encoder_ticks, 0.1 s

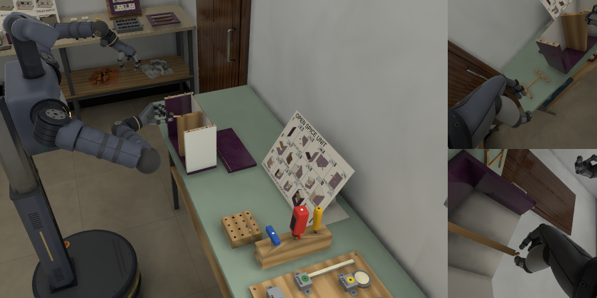R joints 65 25 -105 121 -37 -87 16, 522 -22 1097, 93 -38 -3, 38 92 14, 8, tips 15 30 124, 15 63 125, 6 44 75, -10 40 66, -21 39 59. L joints 50 93 -39 125 85 -63 21, 439 359 1161, 0 0 -100, -97 26 0, 36, tips 15 -21 124, 23 -72 125, 6 -72 125, -10 -40 66, -22 -39 60. Torso joints 798. Base. Camera 163 -1445 2086, 31 72 -63, 92 -39 1
2785,2334,853,3422,1627,1053,2235,8,15,30,124,15,63,125,6,44,75,-10,40,66,-21,39,59,2612,3106,1605,3474,3019,1335,2288,36,15,-21,124,23,-72,125,6,-72,125,-10,-40,66,-22,-39,60,798,0,0,2048

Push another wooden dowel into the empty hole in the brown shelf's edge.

2787,2340,856,3416,1630,1064,2239,8,15,31,124,15,64,126,6,44,75,-10,40,66,-21,39,59,2612,3106,1605,3474,3019,1335,2288,36,15,-21,124,23,-71,125,6,-72,125,-10,-41,65,-21,-39,60,798,0,0,2048
